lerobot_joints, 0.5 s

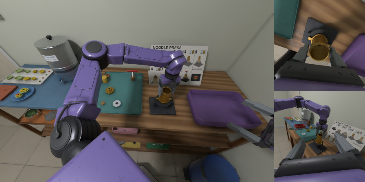R joints 138 53 32 112 53 -57 56, 481 -80 293, 6 100 -7, 94 -3 35, 94. L joints 116 45 65 97 77 98 70, 524 210 149, 0 0 -100, 80 -60 0, 66. Torso joints 657. Base. Camera 108 54 611, 49 46 -74, 69 -73 0
{"right_j1.pos": 137.9, "right_j2.pos": 52.7, "right_j3.pos": 31.9, "right_j4.pos": 111.9, "right_j5.pos": 52.5, "right_j6.pos": -56.9, "right_j7.pos": 55.8, "right_grip.pos": 100, "left_j1.pos": 115.9, "left_j2.pos": 45.2, "left_j3.pos": 64.5, "left_j4.pos": 97.3, "left_j5.pos": 77.3, "left_j6.pos": 97.9, "left_j7.pos": 70.0, "left_grip.pos": 71, "t1.pos": 656.5, "forward.pos": 0.0, "left.pos": 0.0, "turn_left.pos": 0.0}

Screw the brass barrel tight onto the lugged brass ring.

{"right_j1.pos": 137.8, "right_j2.pos": 52.7, "right_j3.pos": 31.9, "right_j4.pos": 111.8, "right_j5.pos": 52.5, "right_j6.pos": -56.9, "right_j7.pos": 55.6, "right_grip.pos": 100, "left_j1.pos": 112.9, "left_j2.pos": 46.0, "left_j3.pos": 68.2, "left_j4.pos": 97.4, "left_j5.pos": 74.1, "left_j6.pos": 100.2, "left_j7.pos": 111.8, "left_grip.pos": 22, "t1.pos": 657.4, "forward.pos": 0.0, "left.pos": 0.0, "turn_left.pos": 0.0}
